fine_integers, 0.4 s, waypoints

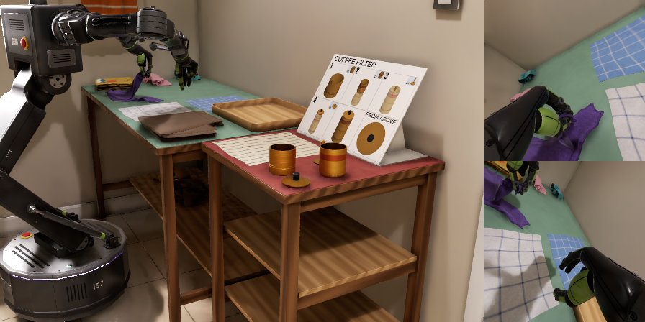R 464 -280 895, 7 5 -100, 87 49 8, 39, tips 15 20 125, 24 74 126, 6 74 125, -10 41 66, -21 39 59. L 491 20 907, 1 1 -100, -100 -10 -1, 0, tips 16 -42 123, 26 -52 126, 7 -53 125, -10 -43 56, -22 -42 51. Base. Camera -856 -1862 1243, 69 66 -31, 69 -72 -1
46386,-27998,89505,15619,26872,1184,3914,1462,1962,12455,2404,7387,12570,621,7364,12520,-980,4064,6582,-2148,3924,5938,49078,1958,90708,-23173,21050,-38,0,1592,-4157,12328,2569,-5204,12560,666,-5334,12510,-1000,-4274,5590,-2169,-4166,5083,0,0,0

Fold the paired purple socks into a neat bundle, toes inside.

46388,-28004,89504,15621,26873,1189,3957,1462,1972,12455,2406,7381,12572,619,7409,12517,-981,4067,6591,-2129,3924,5944,50202,-224,87371,-24865,19034,-4,0,1855,-6621,11186,1994,-3715,11876,475,-4028,11812,-1049,-4225,5647,-2096,-4080,5157,0,2,0
